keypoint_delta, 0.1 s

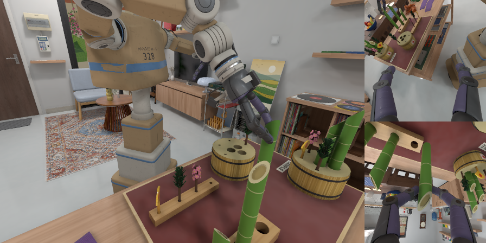R 191 168 338, 53 76 -37, 57 1 82, 22, tips 0 -19 145, 0 19 146. L 132 133 977, -14 65 -75, -83 33 45, 126, tips 0 75 146, 0 -74 147. Base. Camera 421, 1 39 92, 100 -2 0

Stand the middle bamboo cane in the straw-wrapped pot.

R498489541523501533498501513t500512495i500483493 L500500500500500500501500500 B500500500
